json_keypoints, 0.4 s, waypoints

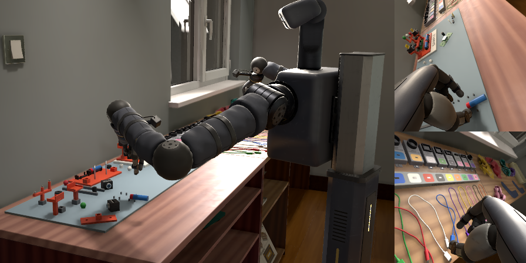R 572 -498 211, -4 -8 -100, 81 -59 1, 13, tips 15 27 124, 15 66 126, 7 44 74, -10 40 66, -22 39 60. L 444 337 124, -1 -1 -100, -46 89 -1, 13, tips 15 -27 124, 15 -66 125, 6 -43 75, -10 -40 67, -22 -39 60. Base. Camera -587 1343 551, 61 -77 -21, -78 -62 2
{"right": {"points": [577.2, -488.3, 330.4, 559.1, -488.3, 210.7, 585.4, -507.4, 211.1], "thumb": [14.8, 27.4, 124.5], "index": [15.1, 66.2, 125.8], "middle": [6.6, 43.6, 73.9], "ring": [-10.1, 40.2, 65.8], "little": [-21.5, 38.7, 59.8]}, "left": {"points": [445.7, 338.4, 244.3, 436.5, 351.2, 124.2, 451.6, 322.1, 124.4], "thumb": [15.1, -27.1, 124.2], "index": [15.1, -66.5, 125.3], "middle": [6.3, -43.3, 74.5], "ring": [-10.1, -40.0, 66.5], "little": [-21.5, -39.1, 59.8]}, "base": [0.0, 0.0, 0.000]}

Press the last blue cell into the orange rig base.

{"right": {"points": [577.1, -488.8, 330.5, 559.4, -489.1, 210.8, 584.7, -507.5, 211.2], "thumb": [14.7, 27.2, 124.4], "index": [15.1, 66.4, 125.8], "middle": [6.5, 43.5, 73.8], "ring": [-10.2, 40.3, 65.8], "little": [-21.3, 38.6, 59.8]}, "left": {"points": [457.1, 308.1, 240.4, 449.7, 323.1, 120.4, 463.3, 292.8, 120.3], "thumb": [15.2, -26.3, 124.6], "index": [15.4, -66.3, 125.5], "middle": [6.2, -43.3, 74.6], "ring": [-10.2, -40.2, 66.3], "little": [-21.2, -39.0, 59.9]}}
